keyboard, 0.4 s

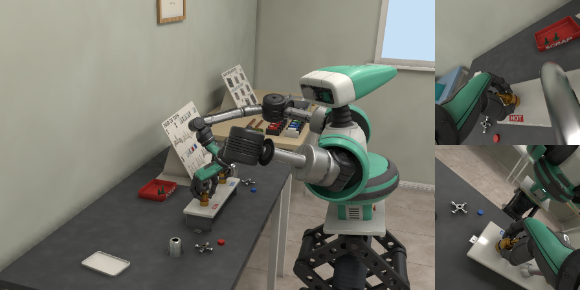R 35 703 1688, 0 100 1, 96 0 -28, 21, tips 14 30 124, 24 64 125, 6 66 125, -10 40 62, -21 39 56. L -29 703 1487, 1 100 0, 100 -1 7, 21, tips 16 -30 124, 24 -66 125, 5 -65 125, -10 -40 63, -21 -39 57. Base. Camera 812, 1 33 94, 100 -2 0

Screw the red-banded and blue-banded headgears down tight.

R> d1 e45 x15 thumb 0 -4 3 index 0 3 1 middle 0 3 1 ring 0 1 -3 little -1 1 -3 L> s2 e44 x15 thumb 2 -7 -4 index 0 4 -1 middle 0 4 -1 ring 0 0 -4 little 0 0 -3
